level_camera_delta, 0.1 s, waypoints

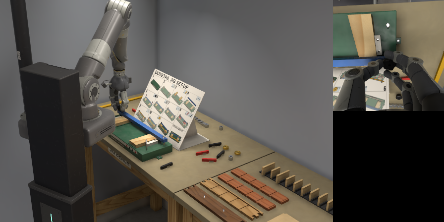R -236 955 2220, 0 100 0, -50 0 86, 29, tips 0 -24 175, 30 -3 172, 0 28 179, -30 -3 172. Base. Camera 1053, 0 40 91, 100 0 0

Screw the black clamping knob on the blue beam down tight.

R499500502500601500486t500522491i500500500m500480494r500500500 B500500500
